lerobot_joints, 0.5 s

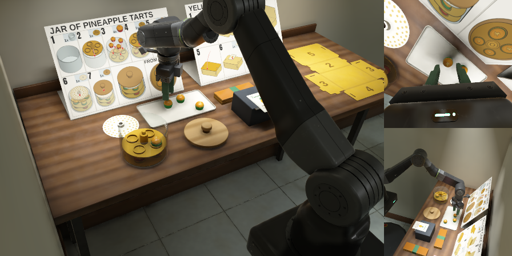R joints -11 61 51 1 68 -34, 727 66 60, -1 1 -100, 71 -71 -1, 40. Torso joints 478. Base. Camera -199 518 739, 67 -40 -63, -48 -87 4
{"j1.pos": -11.1, "j2.pos": 61.3, "j3.pos": 51.1, "j4.pos": 0.5, "j5.pos": 68.1, "j6.pos": -34.3, "grip.pos": 37, "t1.pos": 477.9, "forward.pos": 0.0, "left.pos": 0.0, "turn_left.pos": 0.0}

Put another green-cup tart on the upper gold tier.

{"j1.pos": -11.2, "j2.pos": 61.2, "j3.pos": 51.6, "j4.pos": 0.3, "j5.pos": 67.2, "j6.pos": -34.1, "grip.pos": 37, "t1.pos": 477.9, "forward.pos": 0.1, "left.pos": 0.0, "turn_left.pos": 0.0}
